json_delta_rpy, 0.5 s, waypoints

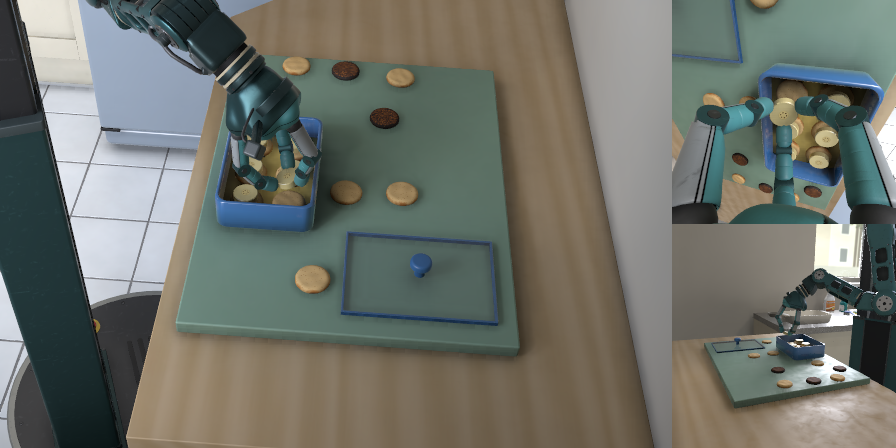R 217 -244 1001, 24 -9 -97, -61 76 -22, 27, tips 0 -22 152, 19 11 153, -19 11 153. Base. Camera -48 -1098 1829, 26 65 -72, 94 -33 4

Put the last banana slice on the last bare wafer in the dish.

{"arm": {"position": {"x": -1.2, "y": -0.1, "z": -6.1}, "rotation": {"roll": 0.0, "pitch": 0.0, "yaw": -2.0}, "grip": 0.08, "thumb": {"thumb_x": 0.0, "thumb_y": 2.6, "thumb_z": -0.9}, "index": {"index_x": -3.2, "index_y": -3.1, "index_z": -1.3}, "middle": {"middle_x": 3.2, "middle_y": -3.1, "middle_z": -1.3}}}
